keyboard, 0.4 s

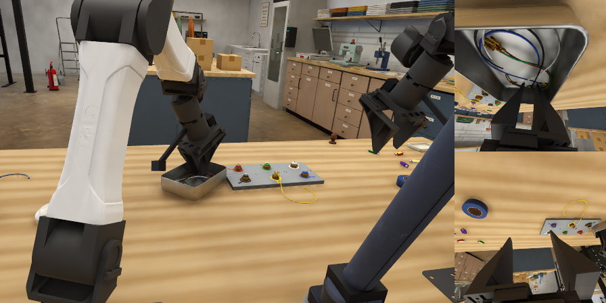R 366 207 645, -24 88 41, -85 1 -52, 73. L -49 320 702, 34 87 36, -73 0 69, 22. Camera 338, 2 35 94, 100 -6 0

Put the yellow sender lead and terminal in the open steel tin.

L> a1 r5 s4 k1
